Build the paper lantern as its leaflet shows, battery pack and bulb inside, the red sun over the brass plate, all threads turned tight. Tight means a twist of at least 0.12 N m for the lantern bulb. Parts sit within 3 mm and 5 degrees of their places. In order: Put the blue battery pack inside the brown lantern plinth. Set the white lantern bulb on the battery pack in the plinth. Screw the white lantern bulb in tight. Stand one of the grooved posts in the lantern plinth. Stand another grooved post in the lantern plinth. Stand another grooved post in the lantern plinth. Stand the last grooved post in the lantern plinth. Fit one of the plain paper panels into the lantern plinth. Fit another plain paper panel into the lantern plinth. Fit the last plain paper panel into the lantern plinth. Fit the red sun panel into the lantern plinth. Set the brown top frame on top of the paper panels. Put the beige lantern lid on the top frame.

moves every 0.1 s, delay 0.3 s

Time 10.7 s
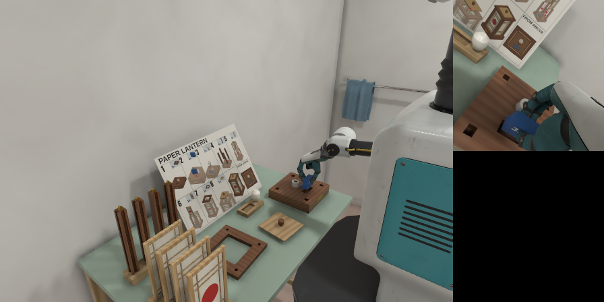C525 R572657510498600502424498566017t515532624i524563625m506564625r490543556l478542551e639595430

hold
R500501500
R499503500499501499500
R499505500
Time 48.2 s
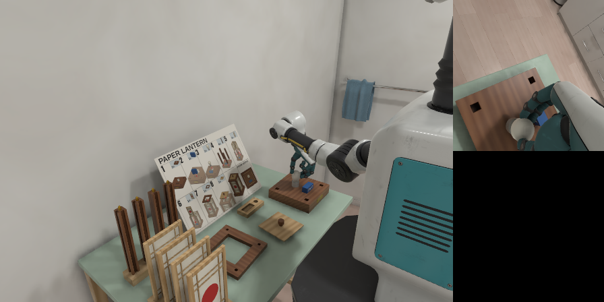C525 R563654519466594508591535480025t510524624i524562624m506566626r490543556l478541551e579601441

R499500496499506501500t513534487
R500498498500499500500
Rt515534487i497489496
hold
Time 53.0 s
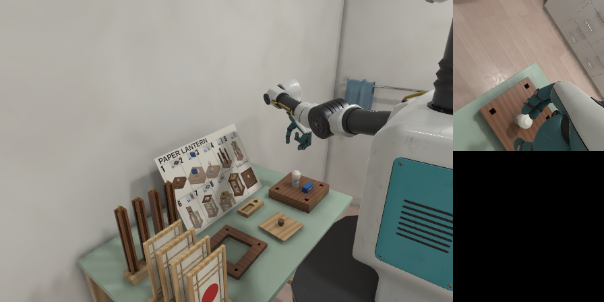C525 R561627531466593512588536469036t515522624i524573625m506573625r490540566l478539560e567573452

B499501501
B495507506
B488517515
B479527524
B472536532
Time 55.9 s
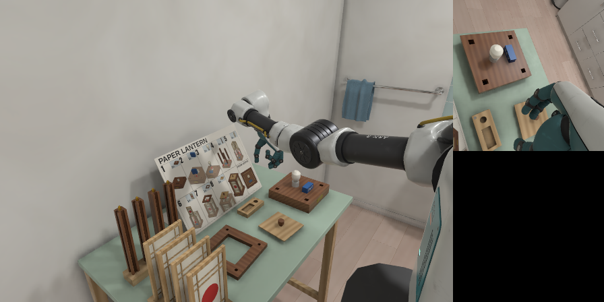C525 R525625490465594502594535493036t515522624i524573625m506573625r490540566l478539560e546576415

R478488485501479497500
R478487486501479498500
R478488486501479498500
R478488486501480498500
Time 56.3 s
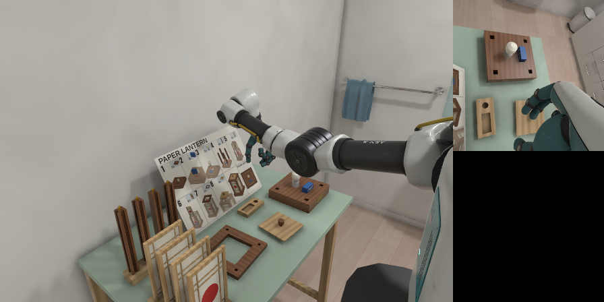C525 R517622486470595494594531518036t515522624i524573625m506573625r490540566l478539560e543580411

R478489486501480497500
R478489486502480497500
R478490486502479498500
R477490485502479498500
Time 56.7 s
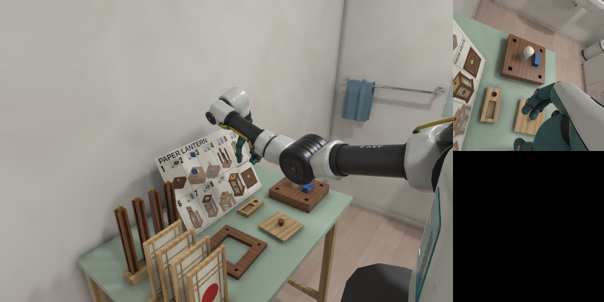C525 R508617481475596488586528543036t515522624i524573625m506573625r490540566l478539560e539582407

R478490486502479498500
R478490485502480498500
R478491486503480499500
R478492485503480499500
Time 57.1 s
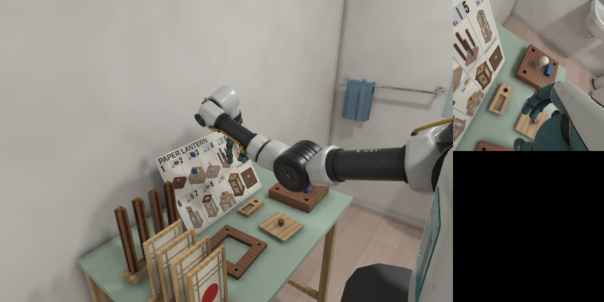C525 R500614476483597484571523566036t515522624i524573625m506573625r490540566l478539560e535584403

R478492485503479499500
R478492485502479499500
R477492486503479499500
R478493486503480499500
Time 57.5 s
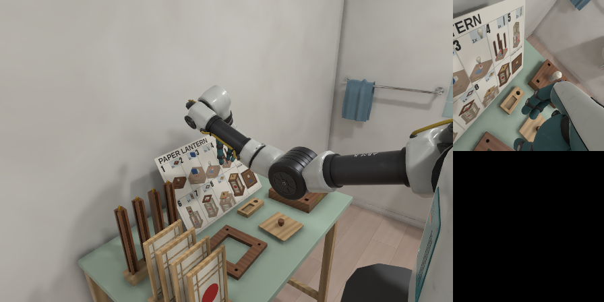C525 R491611471490598484551520583036t515522624i524573625m506573625r490540566l478539560e531586398

R478494485503480499500
R478494485503480500500
R478494485503479500500
R479494485503479500500
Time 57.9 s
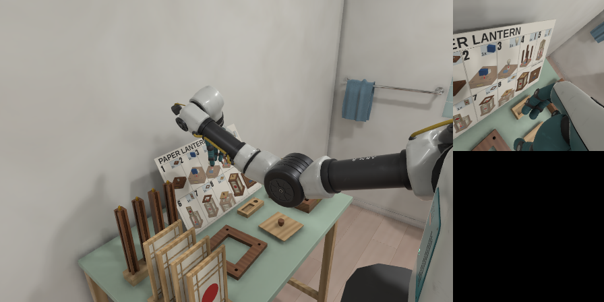C525 R482609466496599485526516595036t515522624i524573625m506573625r490540566l478539560e528587394

R478494485503479501500
R478495485503480501500
R478495485503480501500
R479496485503480501500
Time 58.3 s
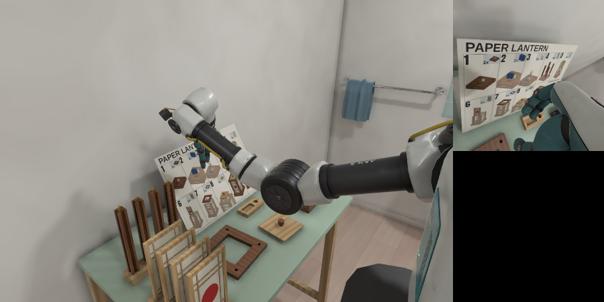C525 R474607461500599488499512599036t515522624i524573625m506573625r490540566l478539560e526589390

R479496485503479501500
R479496485503479501500
R478496485503479502500
R478496485502480502500
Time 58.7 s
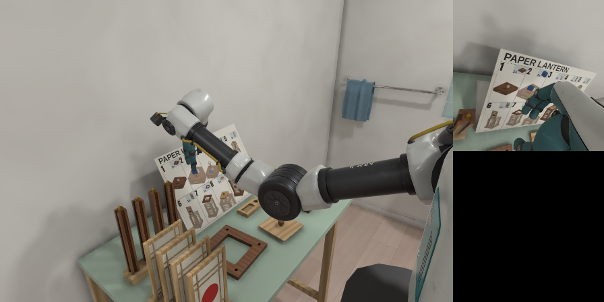C525 R465606456502600492472508596036t515522624i524573625m506573625r490540566l478539560e524590386

R479498486502480502500
R480498486502481502500
R484501488502483502500
R487502490501487502500
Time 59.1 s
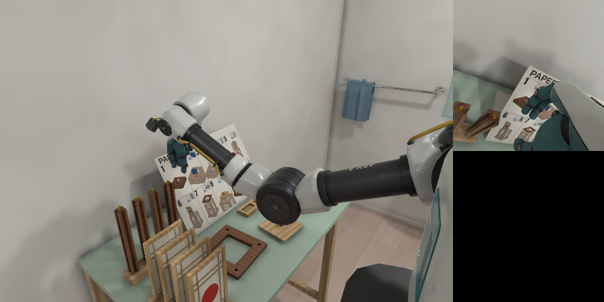C525 R457606451502600496446504584036t515522624i524573625m506573625r490540566l478539560e523590384

R492504493501492501500
R495504495500495501500
R498502497
hold
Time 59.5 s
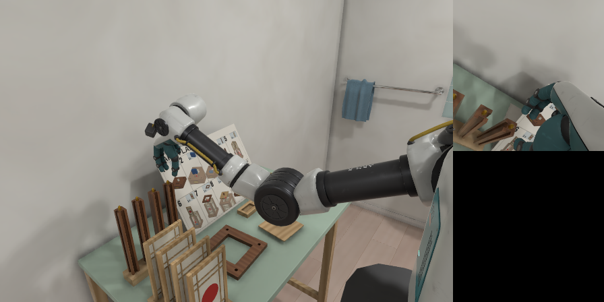C525 R450606447501600499429501570036t515522624i524573625m506573625r490540566l478539560e522590383

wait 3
R500498499
R500499500
hold
R501498499
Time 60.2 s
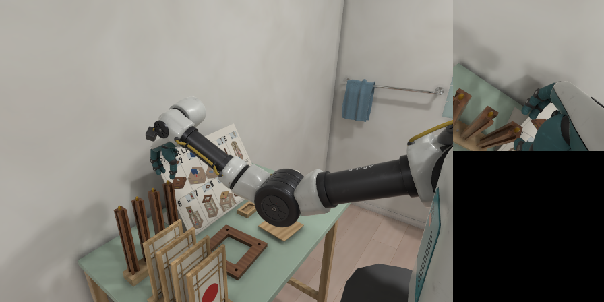C525 R448608446500600499426500567036t515522624i524573625m506573625r490540566l478539560e522590382

hold
hold
R501501498501499500500
R500504498
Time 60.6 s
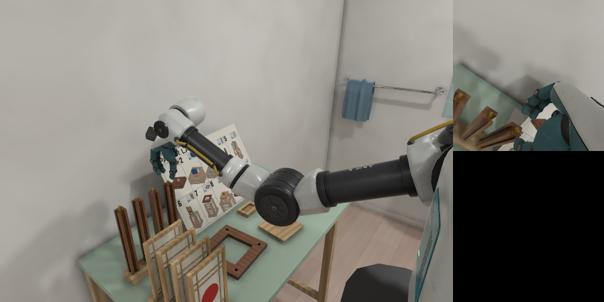C525 R448608446500600499426500567036t515522624i524573625m506573625r490540566l478539560e522590383

R501509498501499500500
R501512498501499500500
R501517498
R500518498
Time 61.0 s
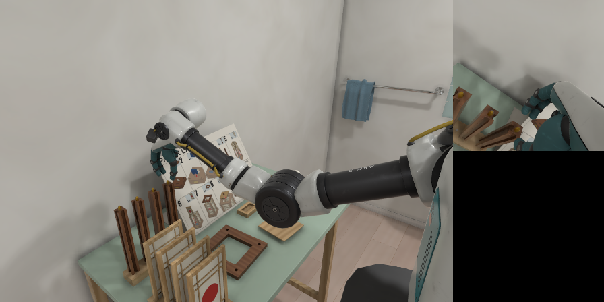C525 R448609446500600500425500566036t515522624i524573625m506573625r490540566l478539560e522591382

R500518498
R500516498t500504500i500495500m500496500
R501512498
R501506498i500495500m500495500
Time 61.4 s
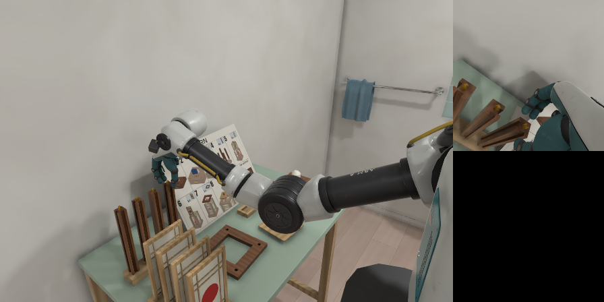C525 R448616446500600501424500566036t515522624i524573625m506573625r490540566l478539560e524594381

R501502498t500503500i500495500m500495500
Ri500495500
Rt500503500i500495500m500495500
Rt500503500i500495500m500495500
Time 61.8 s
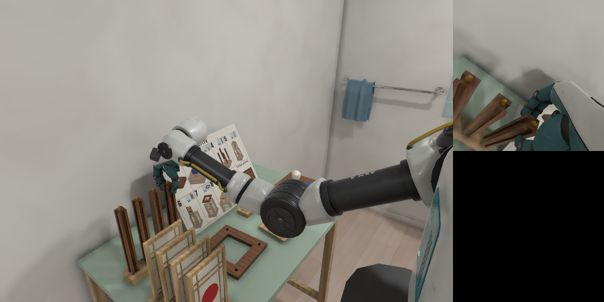C525 R448621446500600501424500566028t515525624i524567625m506569625r490540566l478539560e525596381

Rt500503500i500497500
R500498499t500498500i500500499m500495500
Rt500505499i499496499m500498499r500500499l501500499
Rt502517495i499491497m499494497r500500497l501500498
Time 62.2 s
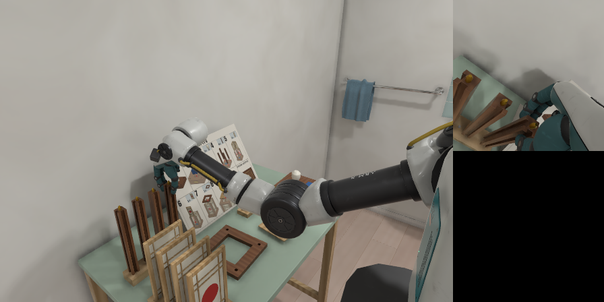C525 R448621446500600501424499566021t515527624i524562626m506563625r490540566l478539560e525596381

Rt503528491i498487496m499491495l501500497
Rt503528490i498486495m499489495r500500497
Ri497485495m500488495r500500497l501500497
R501496498t502523492i498486495m500490495r500500497
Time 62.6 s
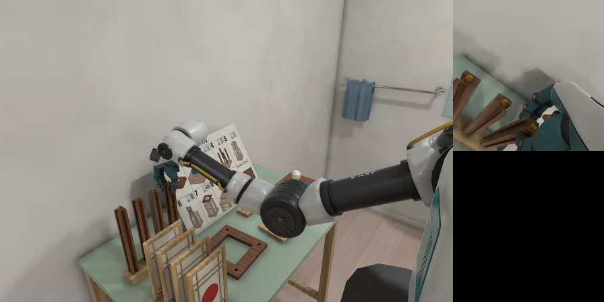C525 R448621446500600500424500565018t515528624i524561625m506561625r490540565l479539559e525596381

R501493498t502518495i498489497m500492497r500500497l500500498
R501488498t502518494r500500497l500500498
R500481499l500500498
R504475502500501500500r500501497l500501498
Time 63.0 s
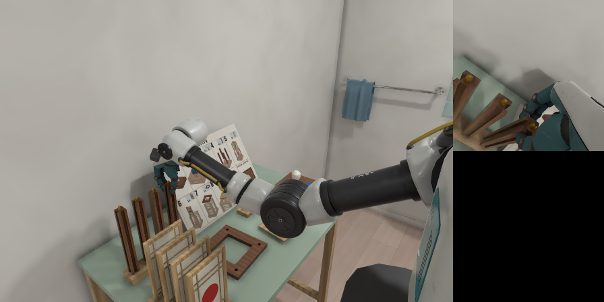C525 R448621446500600501424499566016t515530624i524560625m507561625r491540561l480539555e525596381

R512470507500503499500t502520494i499489496m499491496l500501498
R525471514501507499500t503522492i498487495m499490495
R538474522502511500500t503525491i498486494m499488494r499501499l500501499
R546478527502514500500t503526490i497486494
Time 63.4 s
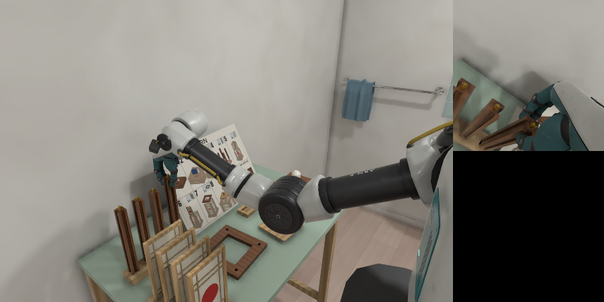C525 R449614447500600501425499566017t515530624i523561626m507561625r491540558l479540553e524594381

R550480530502515499500r499501499l500501499
R551480530502515499500r500502499l500501499
R550481529502515499500
R550479528501514499500
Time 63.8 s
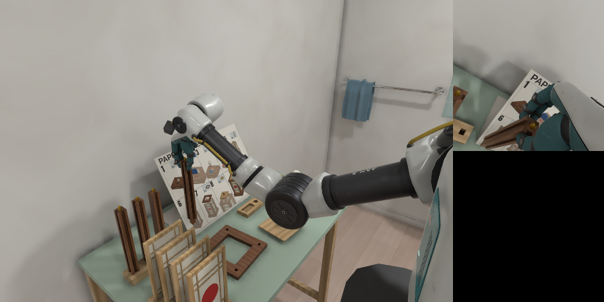C525 R464605456500600503436498577016t514530624i523560625m507561625r490541557l478541552e528595387

R550476527501514499500
R551474525502514499500
R550473524502514499500
R549472523502514499500
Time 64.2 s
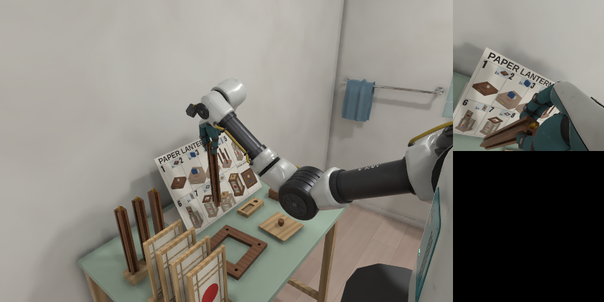C525 R483598468502600504452497588016t514530624i523561625m507561625r490543556l478542551e537597395

R549470522502514499500
R550470521502515498500
R551471521501515498500
R552474521501516498500
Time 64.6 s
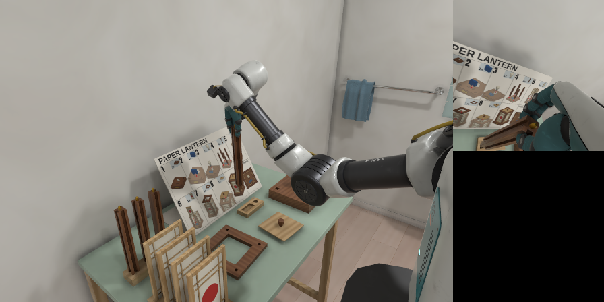C525 R503588478503600506469495595016t514530624i523561625m507561625r490543556l478542551e546594405

R553478522502516498500
R554485523502518498500
R555493524502519498500
R554504525502520498500
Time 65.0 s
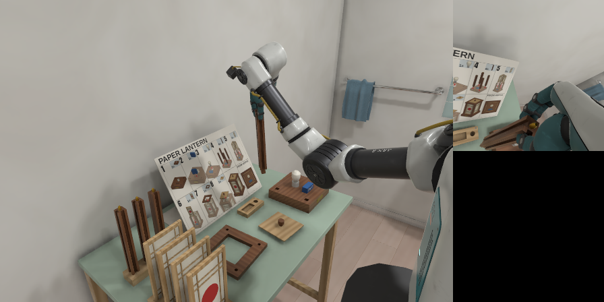C525 R523578487507600507489494599016t514530624i523561625m507561625r490543556l478542551e555588413

R552513525502521497500
R549522525502521497500
R547528525501521497500
R543532524501520498500
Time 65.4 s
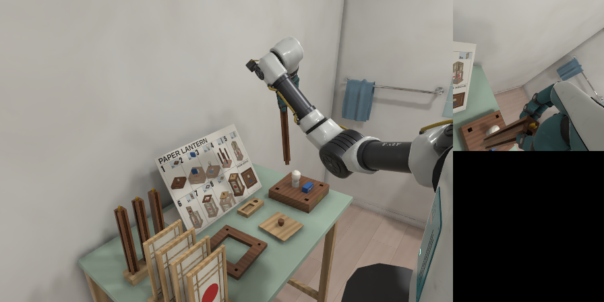C525 R544578497511599507515492599016t514530624i523561625m507561625r490543556l478542551e567585419

R541536524501520497500
R538538522502518497500
R535540521501517497500
R530537517501515498500
